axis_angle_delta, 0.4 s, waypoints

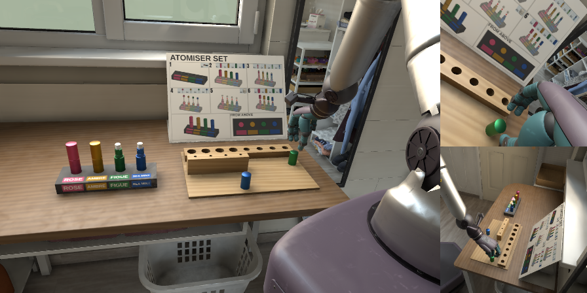R 539 -266 86, 4 -1 -100, 94 -34 4, 37, tips 15 20 124, 24 73 125, 6 73 125, -10 40 66, -22 40 59. Camera -31 339 479, 76 -45 -47, -48 -87 7

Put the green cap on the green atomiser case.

position: 0.1 0.1 -4.2; rotation: -0.05 -1.00 -0.01 0.4; gripper: 3.8; thumb: 0.0 0.0 0.0; index: 0.0 0.0 0.0; middle: 0.0 0.1 0.0; ring: 0.0 0.0 -0.1; little: 0.0 0.0 0.0
